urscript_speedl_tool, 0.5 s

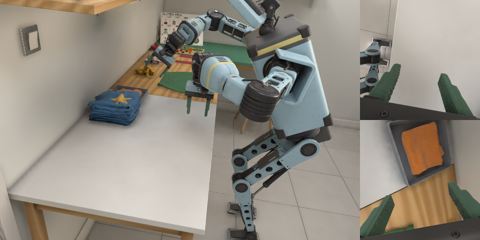R -97 517 1473, -54 84 9, -82 -54 15, 86. L 115 518 1011, 0 100 0, -99 0 16, 61. Base. Camera 691, 4 49 87, 100 -9 0

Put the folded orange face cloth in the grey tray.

speedl(in_tool([-0.125, -0.044, -0.094, -0.16, -0.02, 0.04]), a=5) # right
rq_move(0) # right
speedl(in_tool([0.000, 0.000, 0.000, 0.00, 0.00, 0.00]), a=5) # left
rq_move(114) # left
set_base([0.000, 0.000, 0.000])
